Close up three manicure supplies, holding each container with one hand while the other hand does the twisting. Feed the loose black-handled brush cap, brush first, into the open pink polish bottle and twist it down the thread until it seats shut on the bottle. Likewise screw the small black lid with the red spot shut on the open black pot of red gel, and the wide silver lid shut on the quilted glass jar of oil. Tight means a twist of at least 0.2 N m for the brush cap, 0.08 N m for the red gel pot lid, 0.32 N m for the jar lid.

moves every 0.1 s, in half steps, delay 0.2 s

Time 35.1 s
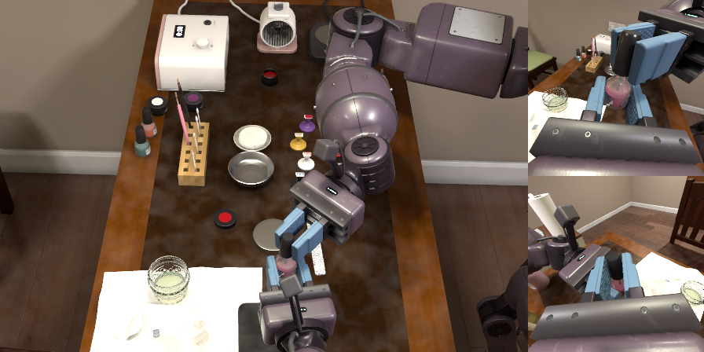C547 R507694402432513428427498568020e543696520 L509707405485500599599500515030e581686304

hold
R500506500502502499500
hold
R503508497
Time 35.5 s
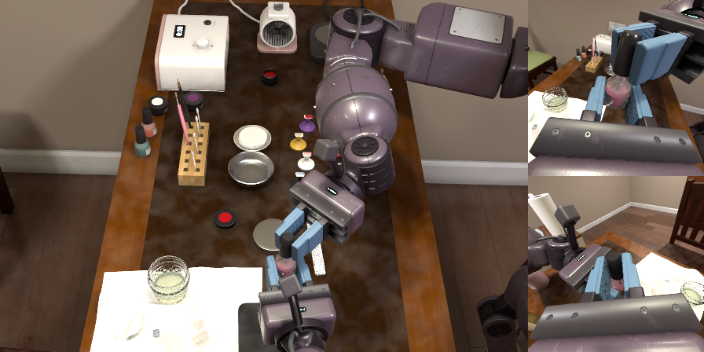C547 R507694402432513428427498568020e543696520 L509707405485500599599500515030e581686304

R502508495
R500506494
R501506497
R503508501501500497500
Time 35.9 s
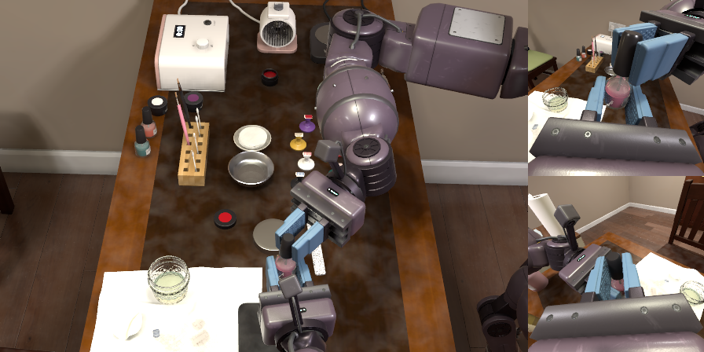C547 R507694401431513429428498569020e543696520 L509707404484500599599500516030e581686304

R501508502
R500506500501502497500
R500506500
hold
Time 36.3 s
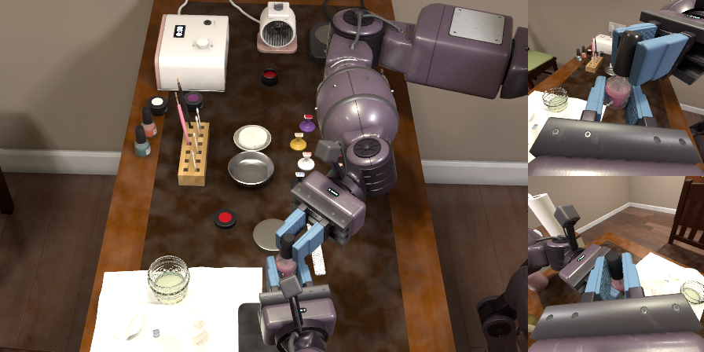C547 R507694401431513429428498569020e543696520 L509707404485500599599500515030e581686304

R498508496
R496508495
R495508493
R497506499
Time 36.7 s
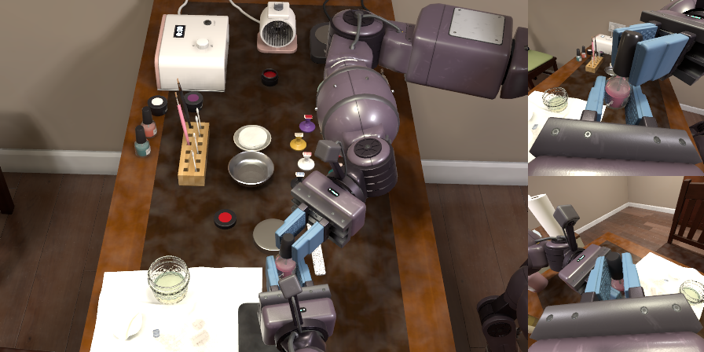C547 R507694401430513429429498570020e543696519 L508707404484500599599500516030e581686304

R501504502
R501502502
R500504500500502500500
hold
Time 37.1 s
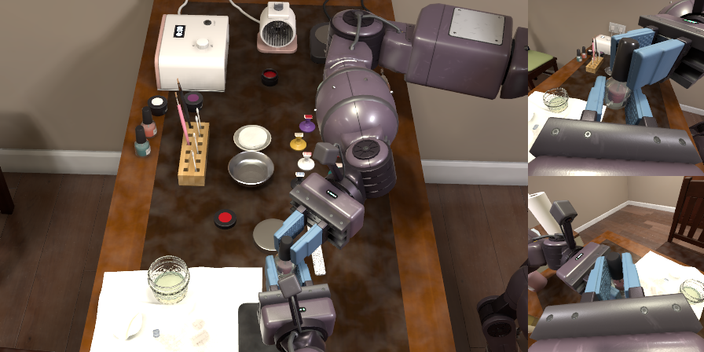C547 R506695401431514429429498570020e543696519 L508706405484500599599500516030e581686304

R500504500
R500504500
R500506500
hold
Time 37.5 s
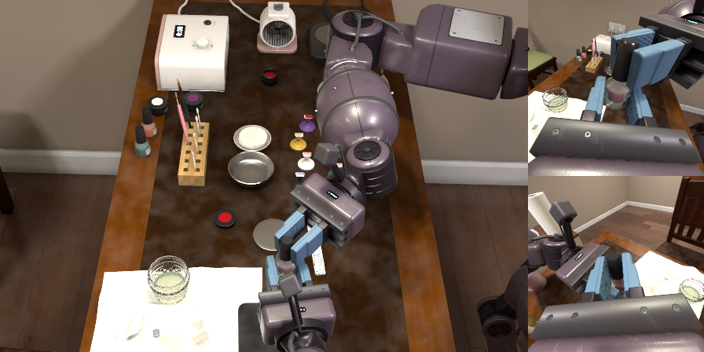C547 R506695401430514430429498571020e543697519 L509707405485500599599500515030e581686304

R499506498500500500500
R499508498
hold
R500508500
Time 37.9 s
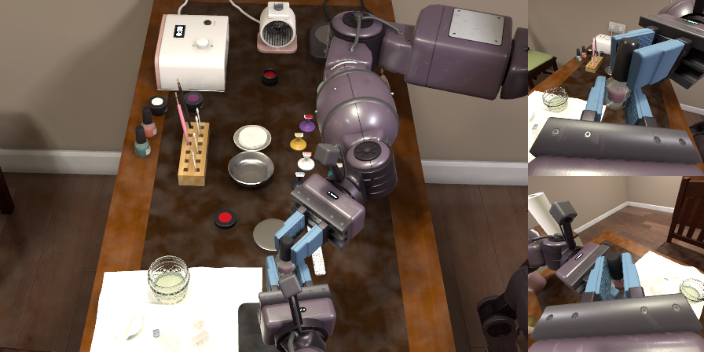C547 R506696401430514430429498571020e543697519 L509707405485500599599500515030e581686304

hold
R500500500500500500500 L500500500500500500500
hold
hold
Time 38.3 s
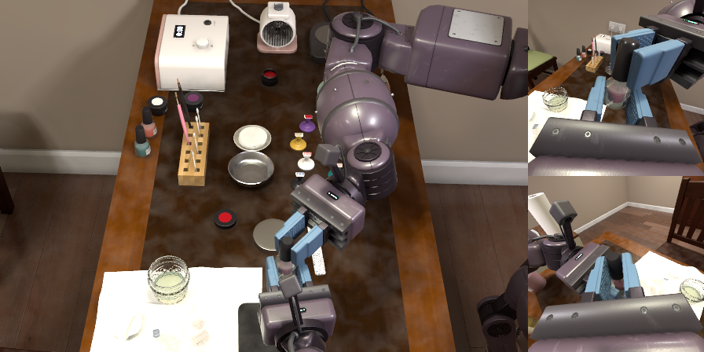C547 R507696401430513430429498571020e543697519 L509707405485500599599500515030e581686304

hold
hold
R500500500500500500517
hold
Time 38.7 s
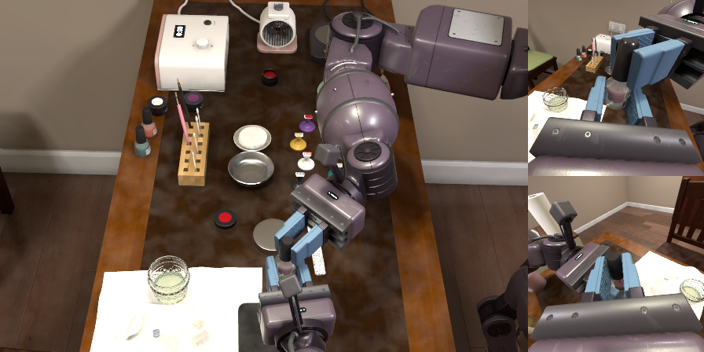C547 R506696401430513430429498571020e543697519 L509707405485500599599500515030e581686304

hold
hold
hold
R500502500506500493500
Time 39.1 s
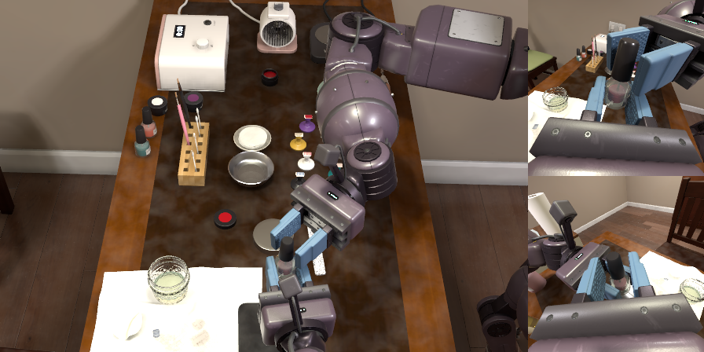C547 R506696401430513430429498571035e543697519 L509707405485500599599500515030e581686304

R499504498515500485500
R498504496527500476500
R497506497538502465500
R496506500542504459500e502434467
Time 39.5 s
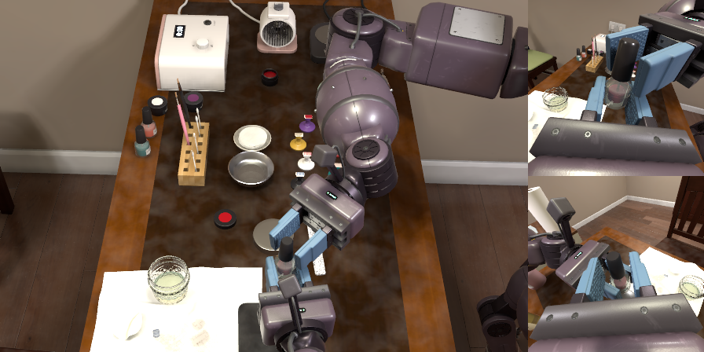C547 R506696401431520431429498570037e543694519 L508707405485500599599500515030e581686304

R500506500547502452500e496472454
R502510499551502446500e495476435
R502506499557502444500e500460422
R506500500560500441500
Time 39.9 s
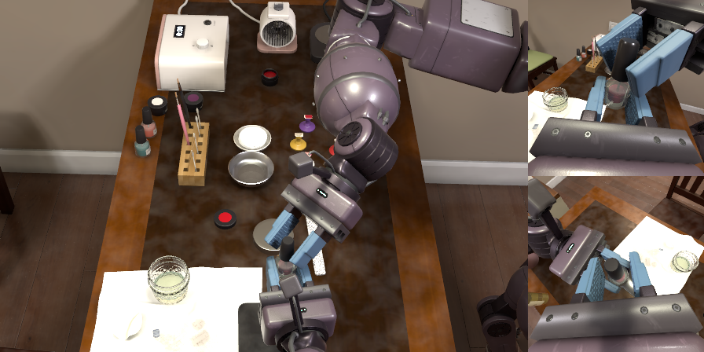C547 R506697401441557443430498571037e543681512 L509707405485500599599500515030e581686304

R508500503558500441500
R506502504553502446500
R505502502546502455500
R504498500534500467500
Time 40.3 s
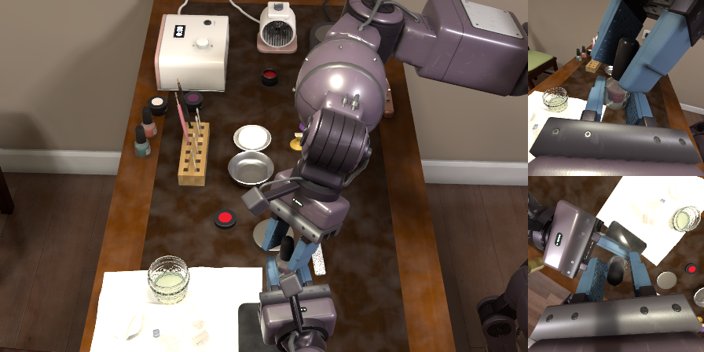C547 R507697401469590470429499570037e544672493 L509707405485500599599500515030e581686304

R503500501520500481500
hold
hold
hold
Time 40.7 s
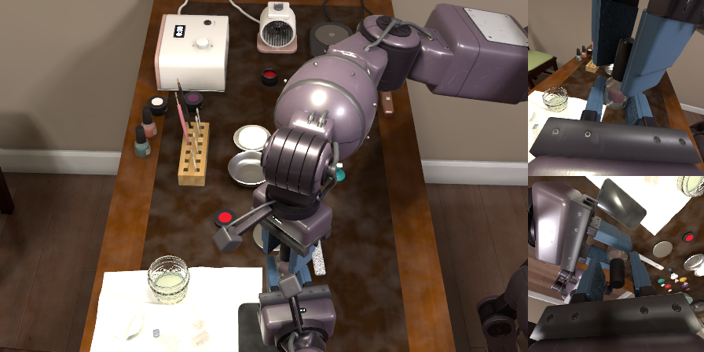C547 R508698401500600499429501570037e547670476 L509707405485500599599500515030e581686304

R501500502
R500502504503500501463
R500502504
hold
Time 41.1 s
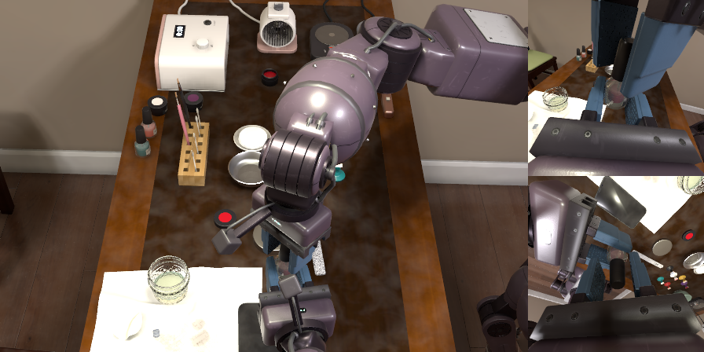C547 R508698401500600500429500570037e547670476 L509707404485500599599500515030e581686304

hold
hold
hold
R500500500500504500500
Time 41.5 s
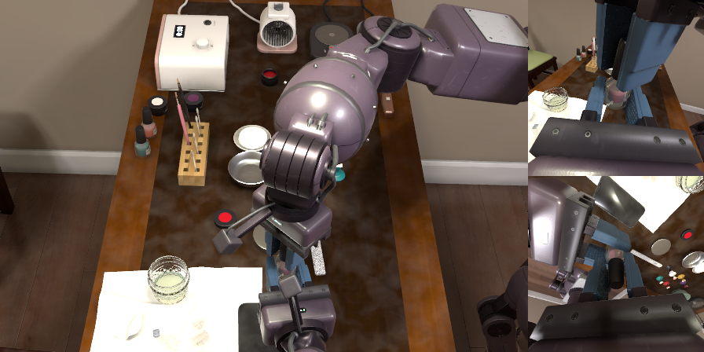C547 R508698402500600501429499570020e547670476 L509707405485500599599500515030e581686304

R500500500498520501500
R500500500498540501500
R500500500498572501500
R500500500498600501500
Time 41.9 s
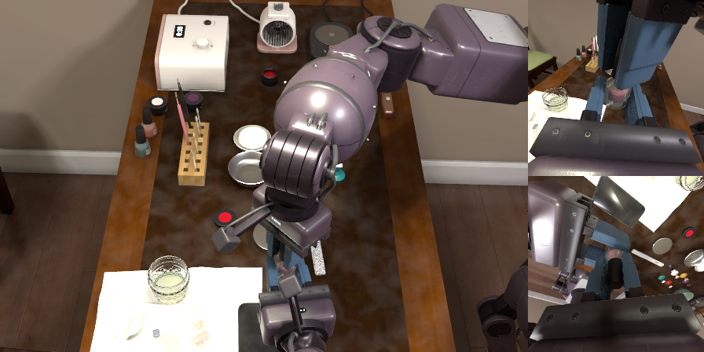C547 R508698402499600501433499574020e547670476 L509707405485500599599500515030e581686304

R500500500499612503500
R500500500499614503500
R500500500499614503500
R499500503499614503500e503486503
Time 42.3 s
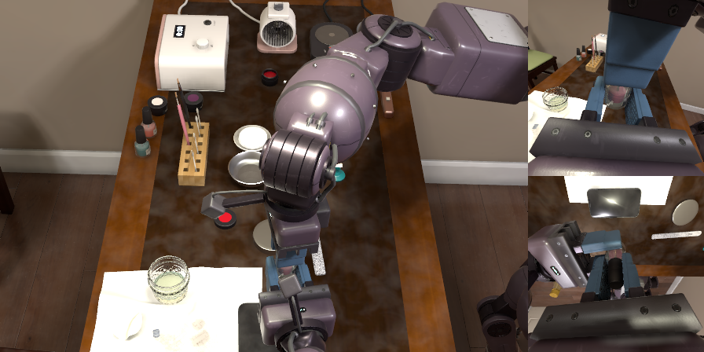C547 R508698402500600500492500600020e547669476 L508707405485501599599500515030e581686304

R499500503499614503500
R501500502499614503500
R501502502501614502500
R499502503501614502500
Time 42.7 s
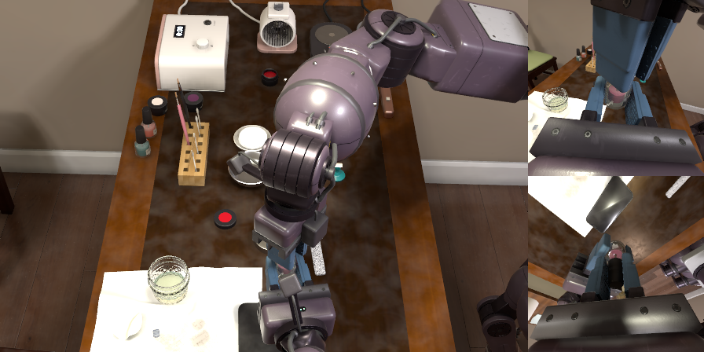C547 R508698402500600500568500573020e548667477 L509707405485500599599500515030e580686304

R501502502501614502500
R501500502501614502500e505486502
R501502502501614502500
R501502502503614501500
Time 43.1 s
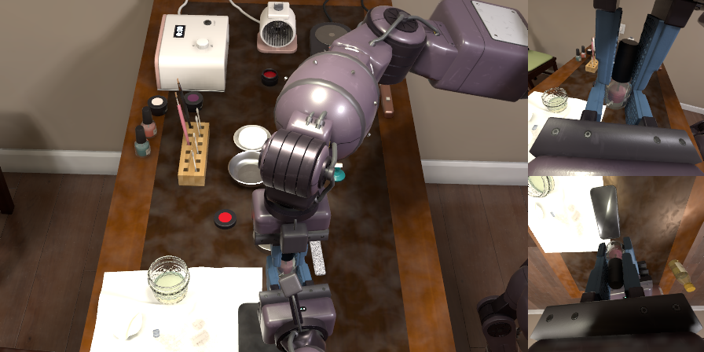C547 R508698402500600499600500498020e548666477 L509707405485500599599500515030e580686304

R503500503503614501500
R503500503501614502500
R503502501501614502500e508482499
R503502501500614500500
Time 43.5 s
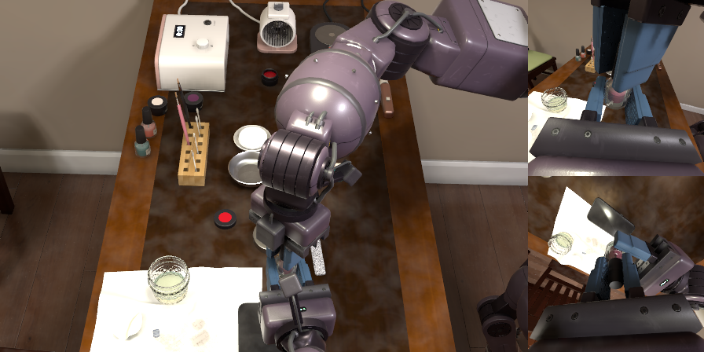C547 R507698402500600500565500424020e549663477 L509707405485500599599500515030e580686304

R504502500501614502500
R503502503502614499500
R503504501502614499500
R503502501500614500500
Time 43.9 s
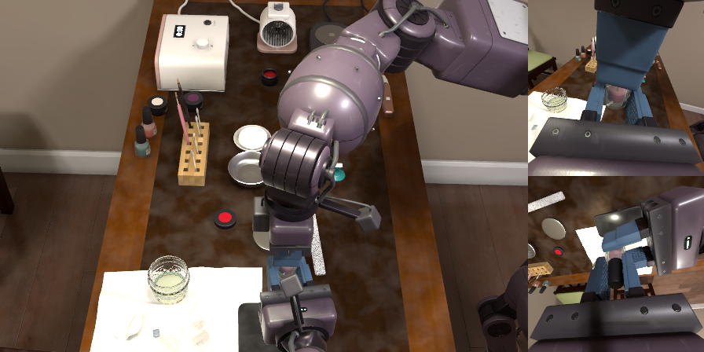C547 R508698402499600499488499401020e550660477 L509707405485500599599500515030e581686304

R504502500501614502500
R503502501500612500500
R504502498500600500500e501496493
R502502499500586500500
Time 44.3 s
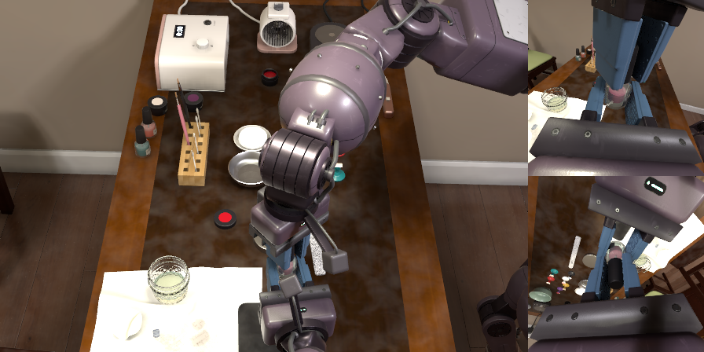C547 R507698402499600500418499443020e551657476 L509707405485500599599500515030e581686304

R502502499500566500500
R503500501502548499510
R503502501502526499508
R502502499502510499500
